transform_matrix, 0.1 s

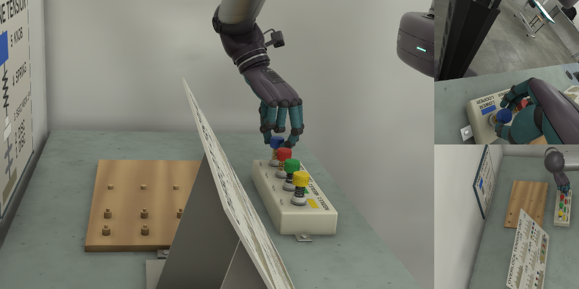R 347 -59 78, 0 1 -100, -70 71 0, 26, tips 15 26 124, 23 67 125, 6 67 125, -10 40 66, -21 39 59. Base. Camera 511 1062 423, -4 -95 -30, -100 3 5
matrix: -0.710 -0.705 0.004 0.347 -0.704 0.710 0.007 -0.059 -0.007 0.002 -1.000 0.078; gripper: 0.026; thumb: 0.015 0.026 0.124; index: 0.023 0.067 0.125; middle: 0.006 0.067 0.125; ring: -0.010 0.040 0.066; little: -0.021 0.039 0.059
base: 0.000 0.000 0.000

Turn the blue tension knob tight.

matrix: -0.204 -0.979 -0.001 0.347 -0.979 0.204 0.002 -0.058 -0.002 0.001 -1.000 0.078; middle: 0.006 0.068 0.125
